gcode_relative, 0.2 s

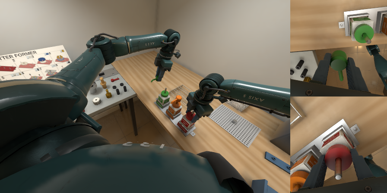R 447 -3 111, -1 0 -100, -71 -70 1, 45. L 536 242 197, -14 12 -98, -68 -74 1, 30. Base. Camera 95 44 538, 57 38 -73, 55 -83 0

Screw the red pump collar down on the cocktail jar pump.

T1 G91 G1 X-0.5 Y-0.1 Z-0.3 A-0.1 B-0.2 C-23.5 S39.2
T2 G91 G1 X0.0 Y0.0 Z0.0 A0.0 B0.0 C0.0 S21.9
